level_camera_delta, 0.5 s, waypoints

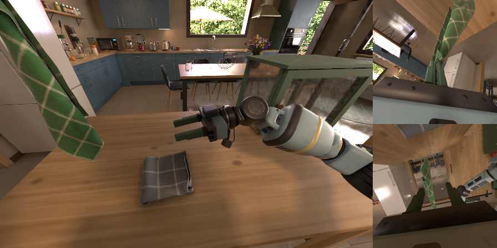R -22 216 281, -97 20 -13, 13 -1 -99, 54. L -341 -89 294, -10 75 65, -86 27 -44, 2. Base. Head -8 35. Camera 1214, 0 57 82, 100 0 0

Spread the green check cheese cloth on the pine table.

R500500500 L500500500505470473498 E500501
